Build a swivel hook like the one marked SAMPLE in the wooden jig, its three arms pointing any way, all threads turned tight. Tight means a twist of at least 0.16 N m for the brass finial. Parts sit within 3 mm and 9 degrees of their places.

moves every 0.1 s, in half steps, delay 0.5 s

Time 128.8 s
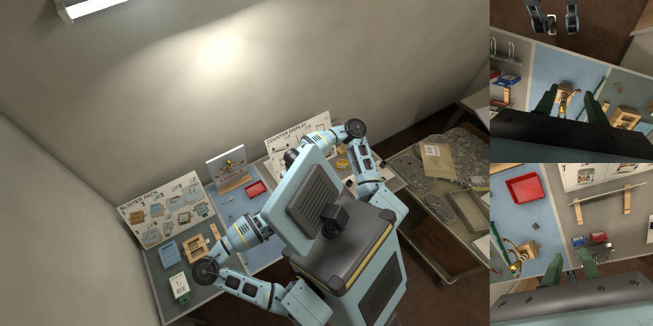C555 R524788412500600499588500547034e592738449 L498793352500600500414500449050e436747306

done
